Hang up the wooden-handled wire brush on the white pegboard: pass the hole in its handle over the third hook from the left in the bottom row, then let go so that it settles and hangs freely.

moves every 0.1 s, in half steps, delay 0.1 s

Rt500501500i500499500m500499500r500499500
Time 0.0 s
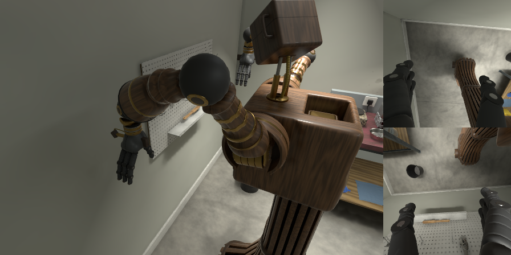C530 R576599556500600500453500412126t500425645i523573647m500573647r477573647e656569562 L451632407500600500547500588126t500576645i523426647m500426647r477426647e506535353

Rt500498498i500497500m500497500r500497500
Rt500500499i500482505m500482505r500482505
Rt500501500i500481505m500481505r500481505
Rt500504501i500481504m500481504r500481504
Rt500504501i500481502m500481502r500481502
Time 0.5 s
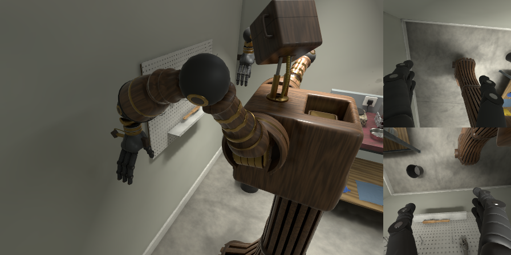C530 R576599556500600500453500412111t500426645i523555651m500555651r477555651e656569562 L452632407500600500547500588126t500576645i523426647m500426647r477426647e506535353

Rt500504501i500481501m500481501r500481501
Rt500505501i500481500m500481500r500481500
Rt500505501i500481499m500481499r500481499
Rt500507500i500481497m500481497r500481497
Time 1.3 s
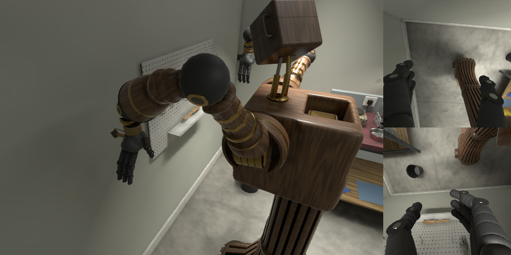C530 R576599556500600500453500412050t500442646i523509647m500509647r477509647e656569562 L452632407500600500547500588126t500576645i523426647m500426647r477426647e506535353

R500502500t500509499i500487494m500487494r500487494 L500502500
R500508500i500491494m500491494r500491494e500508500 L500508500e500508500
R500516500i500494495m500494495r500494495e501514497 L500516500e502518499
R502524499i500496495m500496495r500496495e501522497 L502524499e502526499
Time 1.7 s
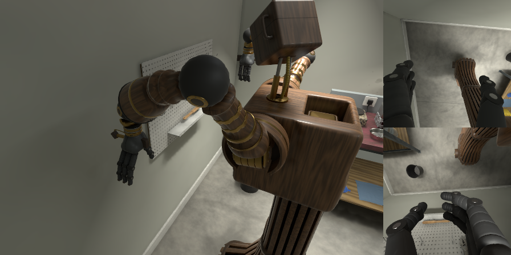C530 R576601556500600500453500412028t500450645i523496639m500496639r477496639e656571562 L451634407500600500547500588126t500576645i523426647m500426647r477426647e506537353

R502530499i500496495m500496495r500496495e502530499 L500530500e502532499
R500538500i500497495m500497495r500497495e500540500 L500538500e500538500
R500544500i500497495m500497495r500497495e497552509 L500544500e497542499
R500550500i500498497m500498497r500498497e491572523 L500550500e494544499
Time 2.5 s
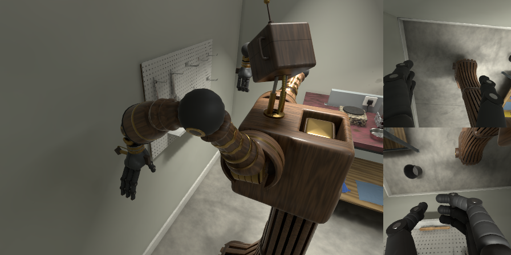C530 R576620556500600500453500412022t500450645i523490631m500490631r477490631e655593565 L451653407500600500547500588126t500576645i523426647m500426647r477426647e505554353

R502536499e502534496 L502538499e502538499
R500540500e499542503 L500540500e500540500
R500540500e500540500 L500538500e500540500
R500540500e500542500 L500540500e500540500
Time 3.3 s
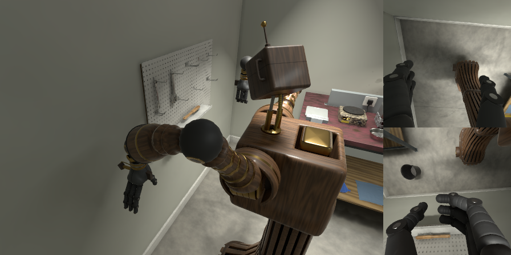C530 R576638556500600500453500412022t500450645i523490631m500490631r477490631e655610565 L452670407500600500547500588126t500576645i523426647m500426647r477426647e505572353

R500540500e500540500 L500538500e500540500
R500536500e502534496 L500536500e502540499
R500538500e500540500 L502538499e500540500
R502538499e500540500 L502538499e500540500
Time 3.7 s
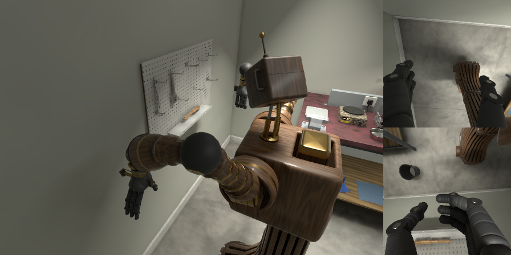C530 R576647556500600500453500412022t500450645i523490631m500490631r477490631e655619565 L452679407500600500547500588126t500576645i523426647m500426647r477426647e505581353

R500538500e500540500 L500540500e500540500
R500536500e501534497 L500536500e500538500
R500538500e502536499 L500536500e500538500
R502538499e502538499 L500538500e500540500
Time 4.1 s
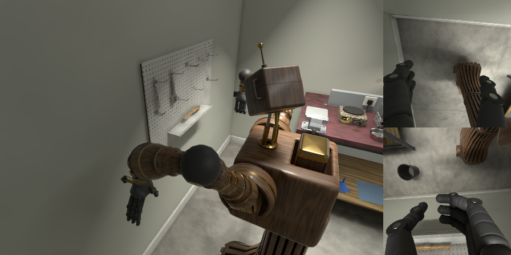C530 R576655556500600500453500412022t500450645i523490631m500490631r477490631e655628565 L452688407500600500547500588126t500576645i523426647m500426647r477426647e505589353

R502538499e500540500 L500540500e500540500
R500538500e498542501 L500540500e500540500
R500538500e500538500 L500538500e500538500
R500538500e501536497 L502536499e502538499
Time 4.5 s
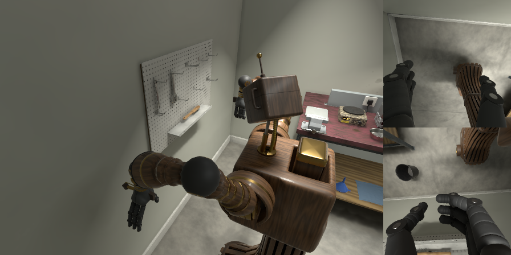C530 R576664556500600500453500412022t500450645i523490631m500490631r477490631e655637565 L451697407500600500547500588126t500576645i523426647m500426647r477426647e505598353

R500538500e501536497 L502536499e502538499
R500536500e502534496 L500536500e502538499
R500530500e505522487 L500532500e503536501
R500524500e508508480 L500524500e506532501
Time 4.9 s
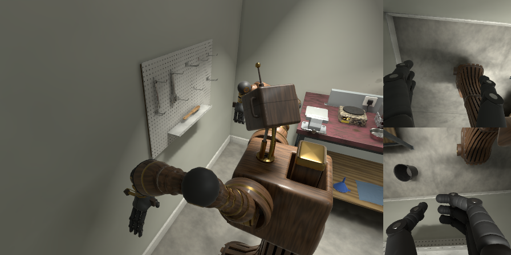C530 R576672556500600500453500412022t500450645i523490631m500490631r477490631e656643563 L452705407500600500547500588126t500576645i523426647m500426647r477426647e505607353

R502516499e505508487 L500516500e506522501
R502508499 L502508499
hold
hold
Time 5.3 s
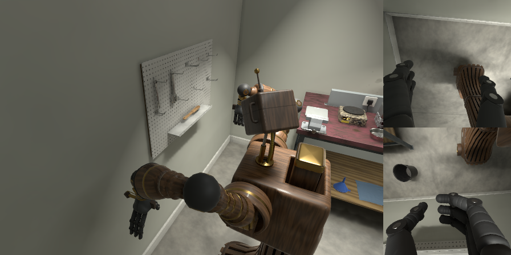C530 R576674557500600500453500412022t500450645i523490631m500490631r477490631e656644562 L451707407500600500547500588126t500576645i523426647m500426647r477426647e506609353

hold
hold
R504498499 L503498498
R491502516501492502500 L499500503
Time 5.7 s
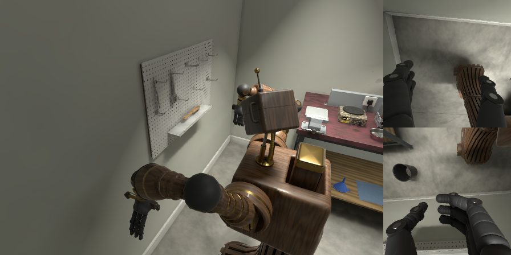C530 R576674556500600500453500412022t500450645i523490631m500490631r477490631e656645562 L452707406500600500547500588126t500576645i523426647m500426647r477426647e506609353

R473506535503484505500
R463508552506476506500
R458506560509470506500
R453506559511468505500
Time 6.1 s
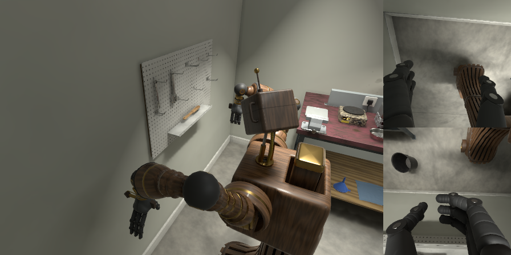C530 R569676567496600503469502405022t500450645i523490631m500490631r477490631e653640562 L452707407500600500547500588126t500576645i523426647m500426647r477426647e506609353

R449506556512468504500
R449506554513468505500 L498502501
R454506550512468507500 L498500501
R458506548511468509500
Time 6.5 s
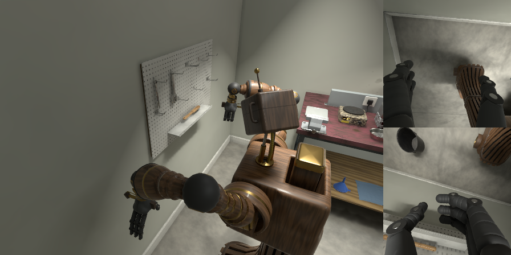C530 R557677579491599510493510401022t500451645i523490631m500490631r477490631e647628559 L451707407500600500547500588126t500576645i523426647m500426647r477426647e506609353

R459506547511468509500
R460506544511468509500
R460508544509468510500
R463508545507468510500
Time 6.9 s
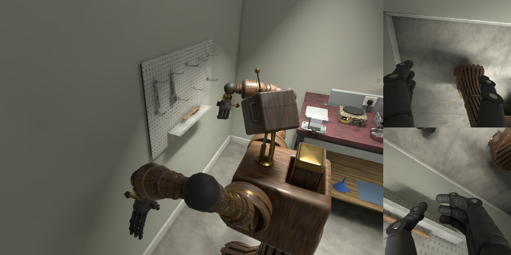C530 R548679589481597514517517403022t500451645i523490631m500490631r477490631e642627561 L451707406500600500547500588126t500576645i523426647m500426647r477426647e506609353

R464506546507468510500
R465506548507468510500 L502500499
R465508548507468510500 L502500499
R463506552507466507500
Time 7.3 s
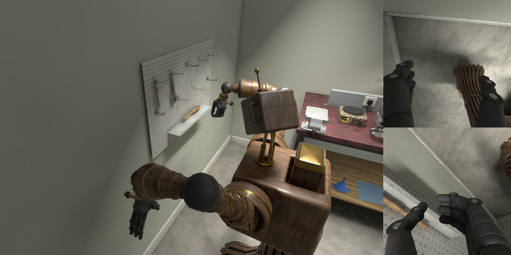C530 R539681600471595512539523411022t500451645i523490631m500490631r477490631e637627564 L451707406500600500547500588126t500576645i523426647m500426647r477426647e506610353

R463506556509466506500
R460504558513468505500
R458502560515470504500
R453500556516470502500
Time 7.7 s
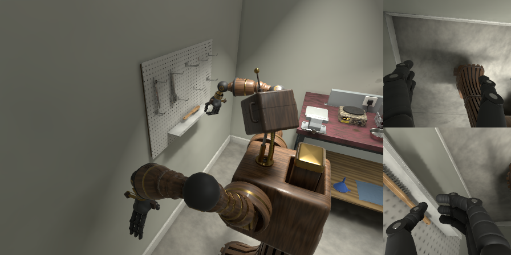C530 R530682613465593512559532426022t500451645i523490631m500490631r477490631e625622564 L451707407500600500547500588126t500576645i523426647m500426647r477426647e506609353

R447498550517470500500
R439498546520472501500
R435500539520472501500
R437504528518476498500
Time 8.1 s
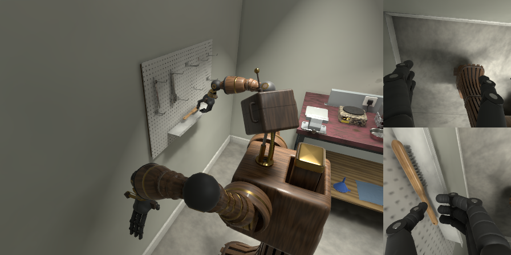C530 R516682624462591516574540446022t500451645i523490631m500490631r477490631e607617563 L451707407500600500547500588126t500576645i523426647m500426647r477426647e506610353

R443506519516480499500
R457508512510486500500
R473508506506492501500
R488506503 L503498501
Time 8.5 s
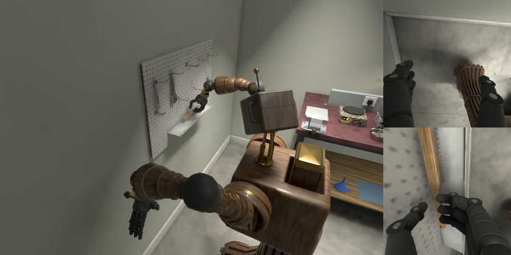C530 R506684627461590519580543458022t500451645i523490631m500490631r477490631e594616562 L451707407500600500547500588126t500576645i523426647m500426647r477426647e506610353

R503500501503498501500 L506496498
R502498499 L505496497
R493500497 L501500497
hold
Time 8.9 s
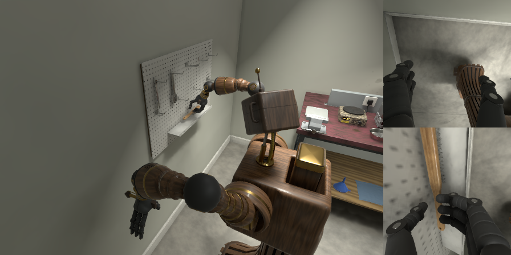C530 R506684627461590520580544459022t500451645i523490631m500490631r477490631e594616562 L452707407500600500547500588126t500576645i523426647m500426647r477426647e506610352

L497500499
L498498501
R500498500
R497502499 L500500500
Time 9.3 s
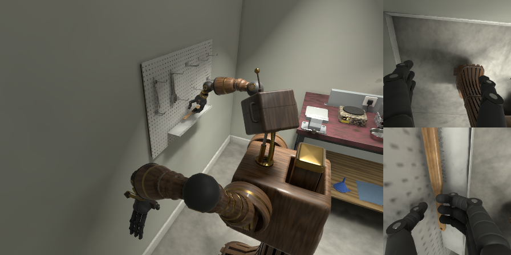C530 R505684627461590520580544459022t500451645i523490631m500490631r477490631e593616562 L451707407500600500547500588126t500576645i523426647m500426647r477426647e506610353

R492512498 L502500499
R489524498 L505500497
R494528499 L505498497
R501530504500500500500 L499498503
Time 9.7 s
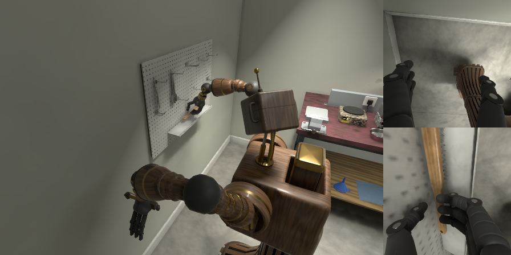C530 R503689626461590520580544460022t500451645i523490631m500490631r477490631e590618563 L452707405500600500547500588126t500576645i523426647m500426647r477426647e507610352

R500528507 L497500507
R499520506 L497500507
R501510502t500499500
R499504498
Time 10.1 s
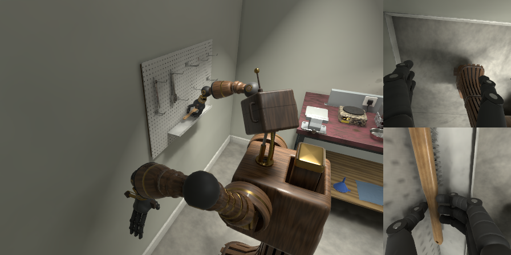C530 R503694628461590520580544459021t500451645i523490631m500490631r477490631e590619564 L452707407500600500547500588126t500576645i523426647m500426647r477426647e506609354

R496502498
R494502499
hold
Rt500498500
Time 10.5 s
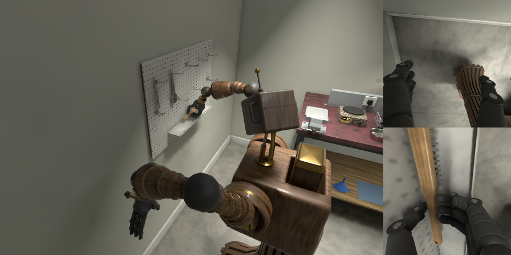C530 R503694628461590520580544460021t500452645i523490631m500490631r477490631e590619564 L452707407500600500547500588126t500576645i523426647m500426647r477426647e506609353

Rt500497500
Rt500496500
Rt500494499
Rt500502500i500499498m500499498r500499498
Rt500520500
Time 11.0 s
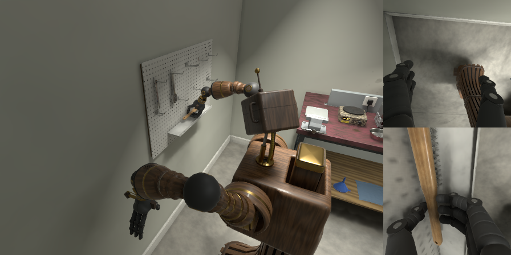C530 R502694628461590520580544460020t500452645i523490631m500490631r477490631e590619564 L452707407500600500547500588126t500576645i523426647m500426647r477426647e506609353

Ri500498498
R502500499i500497498
Ri500495496r500496497
Ri500493495m500498499r500492495
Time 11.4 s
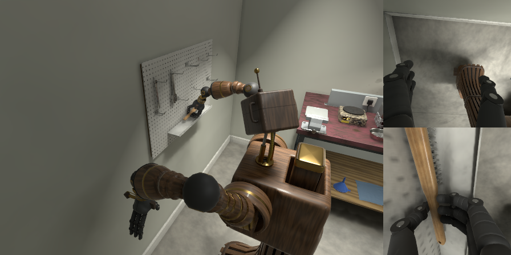C530 R502694627461590520580544460014t500459646i523491631m500490630r477493632e589619564 L451707406500600500547500588126t500576645i523426647m500426647r477426647e506609353

Ri500491494m500496499r500489493
Ri500489493m500496498r500489492
R500500500m500496498r500488491
R503500501
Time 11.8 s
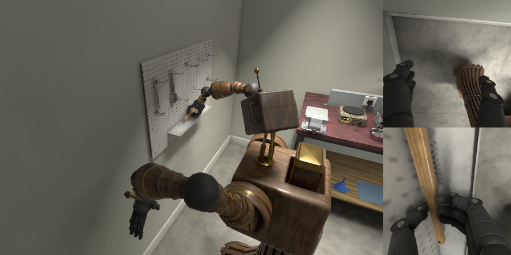C530 R502694628461590520580544460014t500457646i523489630m500488629r477490631e589619564 L451707407500600500547500588126t500576645i523426647m500426647r477426647e506609353

Ri500500499m500502501r500499498
R504500499i500501499m500505501r500499497
R502500499i500502499m500506501r500499496
R496502498m500505501r500496494
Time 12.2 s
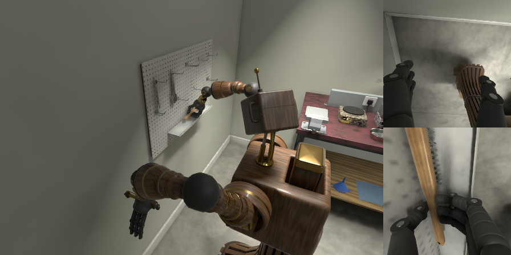C530 R503694628461590520580544460014t500458646i523491630m500490630r477492631e591619564 L452707407500600500547500588126t500576645i523426647m500426647r477426647e506610352

R493502497i500498499m500500501r500492492
Ri500495499m500497500r500489492
Rt500512498i500496500m500496499r500495499
Rt500518497i500493500r500491498
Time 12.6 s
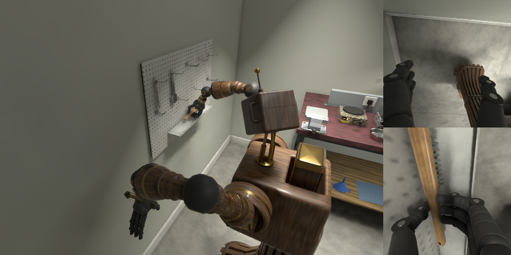C530 R502694628461590520580544460014t500459646i523492630m500491631r477493631e590619564 L451707407500600500547500588126t500576645i523426647m500426647r477426647e505610353

Ri500492499m500497499
R503500498i500491498m500496498r500490495 L505498497
R504502499i500491496r500488490 L503498501
R505504504i500490493m500496496r500488489 L497500507
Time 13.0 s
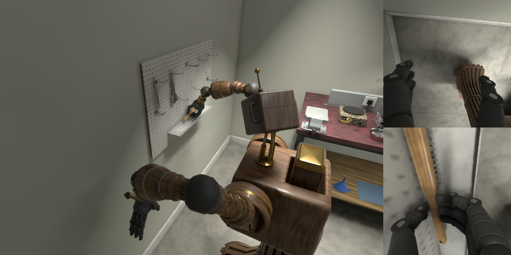C530 R502693627461590520580544460013t500458646i523490633m500490630r477492634e589619564 L452707405500600500547500588126t500576645i523426647m500426647r477426647e507610352

R503506505i500491491m500496496 L496500508
R502504503
L503498501
hold
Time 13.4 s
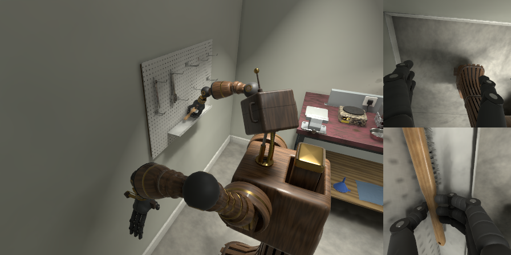C530 R503694628461590520580544459013t500457646i523488630m500488628r477490632e590619564 L452707407500600500547500588126t500576645i523426647m500426647r477426647e506609354

R497500499
R497500499
R497500499
hold
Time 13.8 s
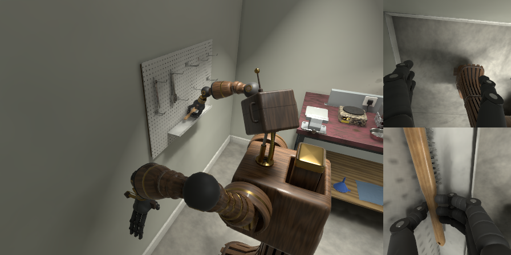C530 R503694628461590520580544460013t500457646i523488630m500488628r477490632e590619564 L451707407500600500547500588126t500576645i523426647m500426647r477426647e506609353

R500500500
R503494501500502500500 L500500500
R508488502499502503500
R516478506499506506500
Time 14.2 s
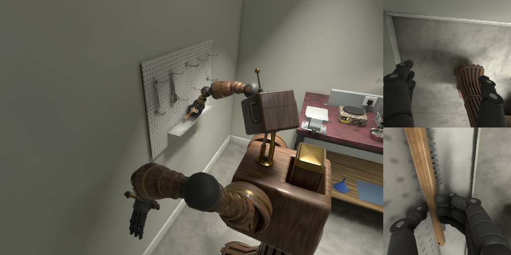C530 R503693628461590520580544459013t500457646i523488630m500487628r477490631e591619564 L451707407500600500547500588126t500576645i523426647m500426647r477426647e506609353

R527470508498510508500 L502498499
R536464510498514511500
R541462514497518514500
R545460513496524519500 L502500499
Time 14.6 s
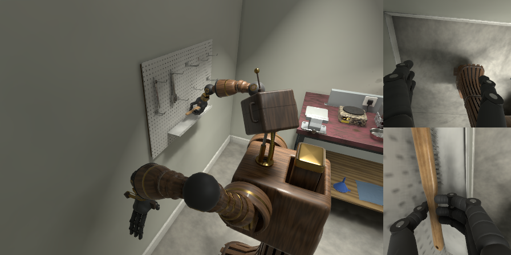C530 R509687630456587522573549452013t500457646i523486628m500488628r477489630e602619565 L451707407500600500547500588126t500576645i523426647m500426647r477426647e506609353

R548460511495528521500i500506504m500501503r500501499
R547462509495528521500m500502504
R542466505496530519500i500506504r500500496
R537468501495532518500m500495498r500495493
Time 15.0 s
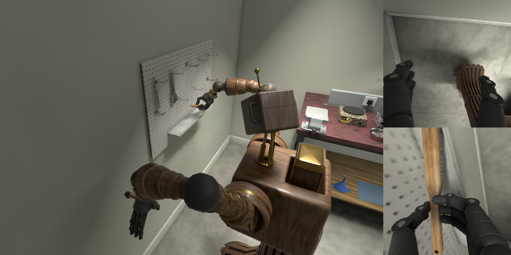C530 R519678633448580529552557437013t500462646i523488629m500493633r477495633e621624567 L452707406500600500547500588126t500576645i523426647m500426647r477426647e506610353

R534468501494532516500m500491493r500489490
R532466500496532515500m500487489
R532464500497534514500
R533460499498536511500
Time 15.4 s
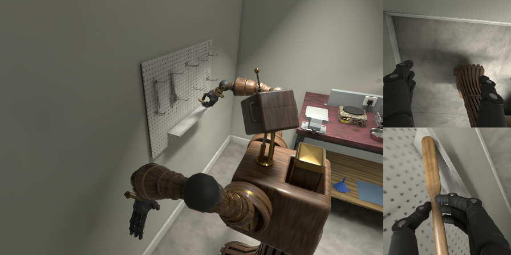C530 R526670633446574541528561426014t500461646i523489630m500492633r477495631e633630567 L452707407500600500547500588126t500576645i523426647m500426647r477426647e506610353

R533456499497538509500m500495494r500492498
R533454499494538509500m500494493r500492500 L500498500
R533450499494536506500m500492492r500495501
R529456500493534507500m500490490r500496500
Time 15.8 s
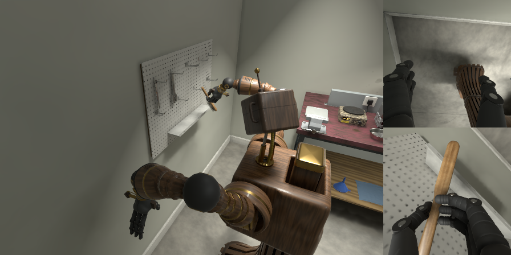C530 R534661634454571553502560420008t500464646i523489630m500490629r477489631e637626563 L452707407500600500547500588126t500576645i523426647m500426647r477426647e506609353

R524462500491534508500t500512497m500498499r500495497
R521474505490534507500m500503504r500494493 L502500499
R517486510490534507500
R512498514492530506500
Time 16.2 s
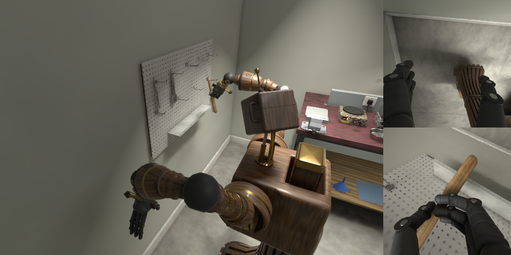C530 R539654635465573559477554419001t500468645i523489630m500486627r477491633e634620559 L452707407500600500547500588126t500576645i523426647m500426647r477426647e506610353

R510504515495524503500
R507506514497520502500
R503508512498516501500
R498508508500510500500
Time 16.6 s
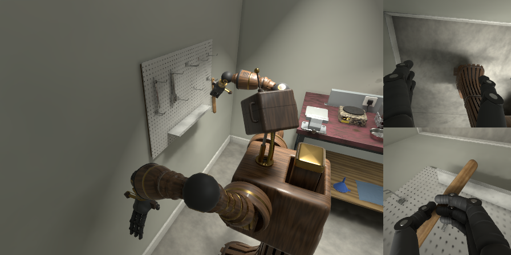C530 R541655638474574562461550423002t500468645i523489630m500488628r477492632e630618559 L452707407500600500547500588126t500576645i523426647m500426647r477426647e506610353

R496506505
R498502504500502500500
R499500503
hold
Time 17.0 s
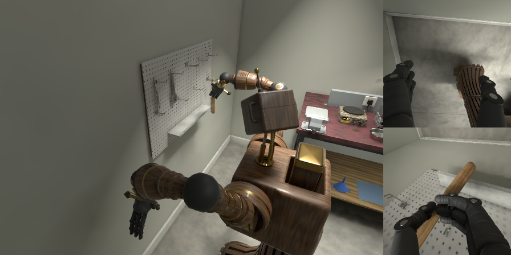C530 R540656640476574562458550424001t500469645i523489630m500488628r477492632e628617559 L452707407500600500547500588126t500576645i523426647m500426647r477426647e506610353

hold
hold
hold
hold
R502498499500498500500
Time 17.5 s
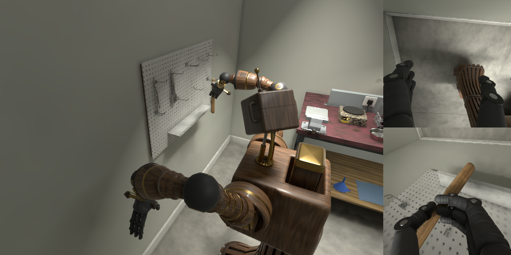C530 R540656640476574562458550424001t500469645i523489630m500488628r477492632e628617559 L452707407500600500547500588126t500576645i523426647m500426647r477426647e506610353

R500498500502494499500
R500498500502492499500
R503496501502490499500 L503498498
R501496502503486498500 L500498500
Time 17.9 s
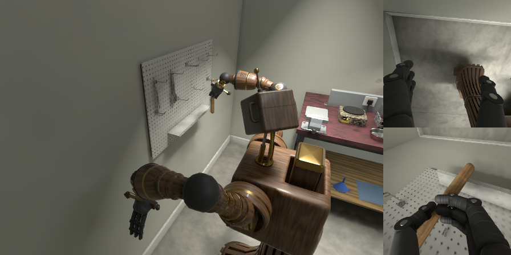C530 R540656640473574562463551423001t500469645i523489630m500488628r477492632e629619560 L452707406500600500547500588126t500576645i523426647m500426647r477426647e506610352

R499498506502482496500 L497500502
R497500507502480496500 L498500504
R498498504505478497500
R498498501507474496500
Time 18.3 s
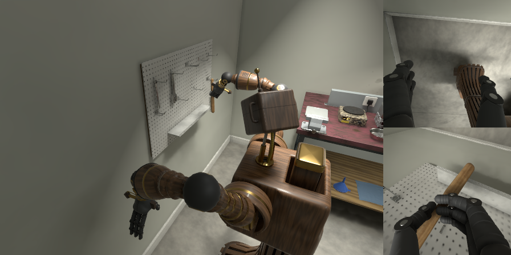C530 R539656641467574559475554419001t500469645i523489630m500488628r477492632e632622562 L451707407500600500547500588126t500576645i523426647m500426647r477426647e506609354

R497498499507474496500
R497498499506474498500
R494500499508474497500
R497500499508474497500
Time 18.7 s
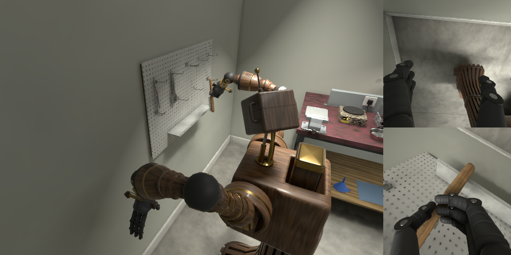C530 R538656641457572555493558419001t500469645i523489630m500488628r477492632e636627564 L452707407500600500547500588126t500576645i523426647m500426647r477426647e506609353

R497500499508474497500
R497500499508474497500
R500500500508474497500
R500500500509474499500
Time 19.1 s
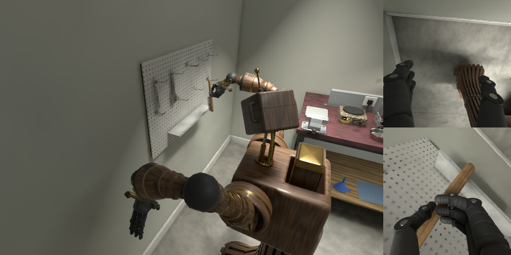C530 R537656641448570550511563423001t500469645i523489630m500488628r477492632e639633566 L452707407500600500547500588126t500576645i523426647m500426647r477426647e506610353

R500498500509474499500
R503498501509474499500 L502498499
R503498501509474499500
R498500501510474500500
